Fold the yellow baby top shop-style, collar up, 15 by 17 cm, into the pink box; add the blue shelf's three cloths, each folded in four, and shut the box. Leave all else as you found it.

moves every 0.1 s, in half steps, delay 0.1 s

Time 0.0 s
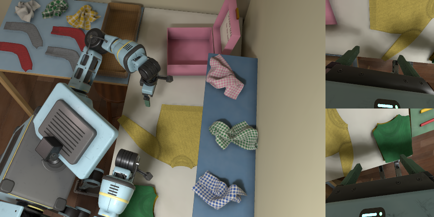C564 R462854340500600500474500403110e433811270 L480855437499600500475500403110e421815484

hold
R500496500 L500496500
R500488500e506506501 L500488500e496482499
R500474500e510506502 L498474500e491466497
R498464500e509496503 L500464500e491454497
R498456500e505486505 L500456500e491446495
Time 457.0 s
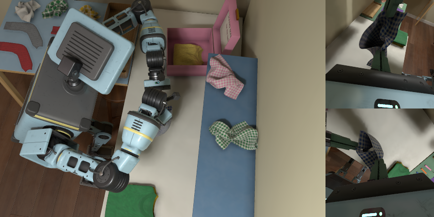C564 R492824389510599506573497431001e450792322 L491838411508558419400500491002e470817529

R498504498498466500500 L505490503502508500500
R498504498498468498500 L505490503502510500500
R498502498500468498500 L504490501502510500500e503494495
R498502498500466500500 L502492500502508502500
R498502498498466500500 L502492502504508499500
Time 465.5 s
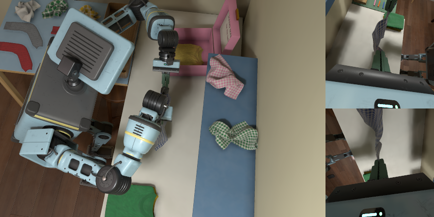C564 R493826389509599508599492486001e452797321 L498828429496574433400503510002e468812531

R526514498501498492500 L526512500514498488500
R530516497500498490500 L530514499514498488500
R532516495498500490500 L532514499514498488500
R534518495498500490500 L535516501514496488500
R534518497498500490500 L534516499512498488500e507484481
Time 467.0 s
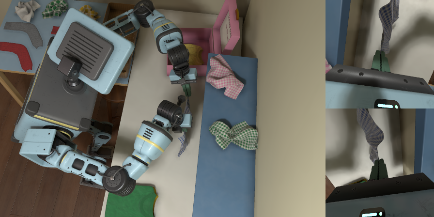C564 R519840386533594506594468487001e455805323 L524841428526590466406531511002e475804514

R518508499498500490500 L521506503514498488500
R514506500499500492500 L516504502513498490500
R508504499499500494500 L508502501507498493500
hold
hold
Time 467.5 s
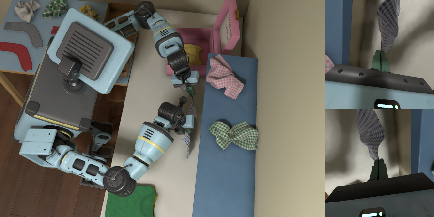C564 R522842385539592505592462488001e456806322 L528842429533591474408537512002e476803511

hold
hold
hold
hold
hold
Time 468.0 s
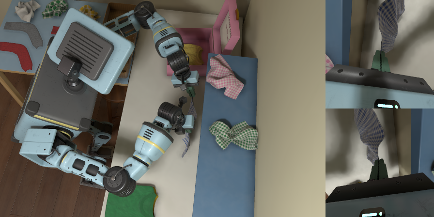C564 R522842386539592505592462488001e456806322 L528842429533591474408537512002e476803511

hold
hold
hold
hold
hold
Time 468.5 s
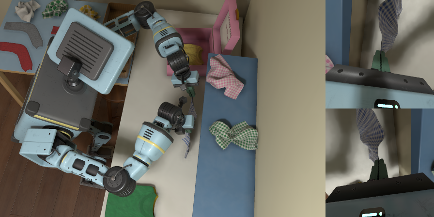C564 R522842386539592505592462488001e456806322 L528842429533591474408537512002e476803511

hold
hold
hold
hold
hold
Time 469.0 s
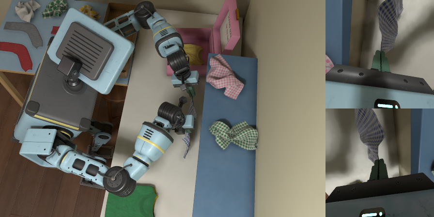C564 R522842386539592505592462488001e456806322 L528842429533591474408537512002e476803511

hold
hold
hold
hold
hold
hold
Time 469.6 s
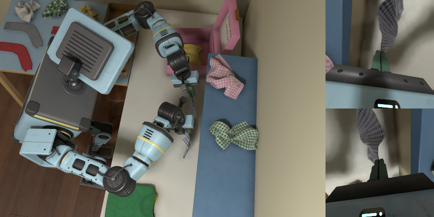C564 R522842386539592505592462488001e456806322 L528842429533591474408537512002e476803511

hold
hold
hold
L500502500
R496506499 L496508503
R490516498 L491516505
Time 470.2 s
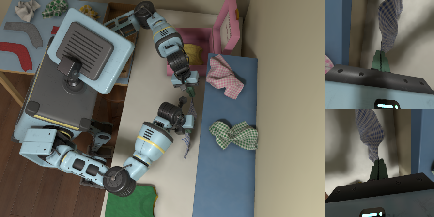C564 R522842385539592505592462488001e456806322 L527843429533591474408537512002e476803511

R486522498 L487522508e496502513
R482524499 L483524509
R480526499 L481526507
R478530499 L479530507
R474532500500500502500 L477532506
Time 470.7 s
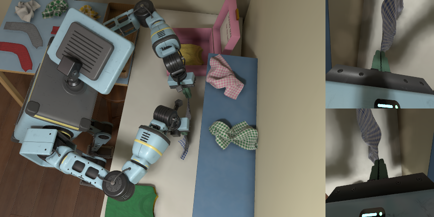C564 R517849385539592505592462488001e454809318 L523849431533591475408537512002e475805515

R470532503501500504500 L471532507500500502500
R466534505501500504500 L465536507501500504500
R460538506501500504500e494510487 L461538508501500504500
R457540507501500504500e494510487 L457540507501502504500e494506515
R454540505501500504500e494512487 L457540507501500504500e494506515
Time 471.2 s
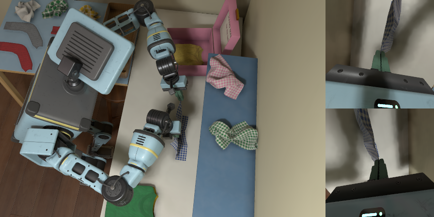C564 R507859386535593506593465487001e453813315 L513859433531592475407534513002e473808520

R454540505501500504500 L455538507501500504500
R455542507501500504500 L453542507
R455540507501500504500 L455540507501500504500
R454540505501500504500 L455540507501500506500
R456536505501500504500 L458538506
